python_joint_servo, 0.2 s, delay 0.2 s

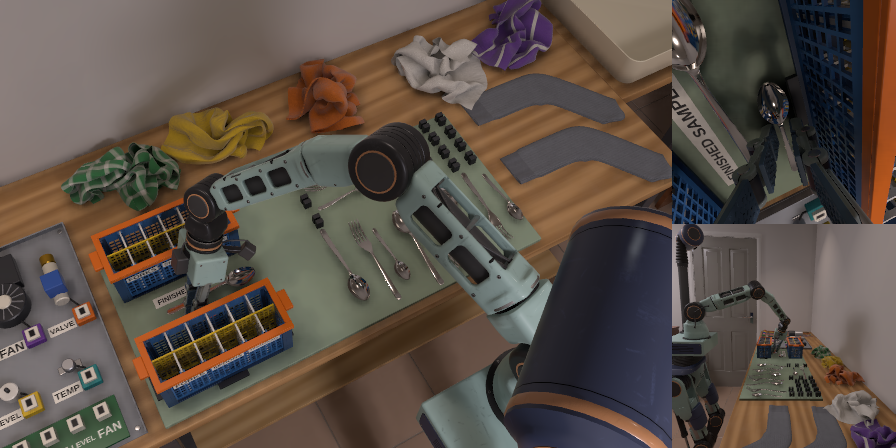R joints -13 64 30 74 -3 47 -57, 487 404 879, -22 35 -91, -97 2 24, 16. Torso joints 432. Base. Camera -107 456 2134, 44 -27 -86, -49 -87 2
arm.servo_j([-0.232, 1.122, 0.517, 1.298, -0.049, 0.817, -0.990])
arm.gripper.move(0.016)
torso.move(0.432)
base.move(0.000, 0.000, 0.000)

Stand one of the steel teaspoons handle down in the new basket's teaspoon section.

arm.servo_j([-0.235, 1.116, 0.513, 1.308, -0.052, 0.808, -0.986])
arm.gripper.move(0.001)
